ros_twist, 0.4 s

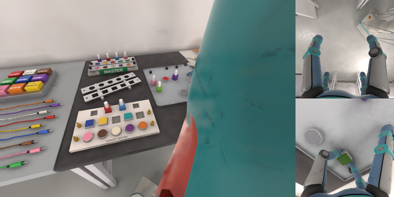R 123 -573 19, 1 0 -100, -68 -73 0, 26, tips 0 -20 123, 95 0 109, 0 20 123, -95 0 109. L 349 442 527, 0 0 -100, 0 -100 0, 126, tips 0 73 123, 73 0 123, 0 -73 123, -73 0 123. Base. Head -60 45. Camera 117 -71 376, 35 -61 -71, -87 -50 0

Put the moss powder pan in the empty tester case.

right_twist: {linear: {x: 0.000, y: 0.000, z: 0.008}, angular: {x: 0.00, y: 0.00, z: 0.00}}
right_gripper: {position: 0.009}
right_thumb: {thumb_x: 0.000, thumb_y: 0.022, thumb_z: -0.014}
right_index: {index_x: -0.015, index_y: 0.000, index_z: 0.012}
right_middle: {middle_x: 0.000, middle_y: -0.027, middle_z: -0.021}
right_ring: {ring_x: 0.015, ring_y: 0.000, ring_z: 0.011}
left_twist: {linear: {x: 0.000, y: 0.000, z: 0.000}, angular: {x: 0.00, y: 0.00, z: 0.00}}
left_gripper: {position: 0.126}
left_thumb: {thumb_x: 0.000, thumb_y: 0.000, thumb_z: 0.000}
left_index: {index_x: 0.000, index_y: 0.000, index_z: 0.000}
left_middle: {middle_x: 0.000, middle_y: 0.000, middle_z: 0.000}
left_ring: {ring_x: 0.000, ring_y: 0.000, ring_z: 0.000}
cmd_vel: {linear: {x: 0.000, y: 0.000}, angular: {z: 0.000}}
head: {pan: 0.00, tilt: 0.00}
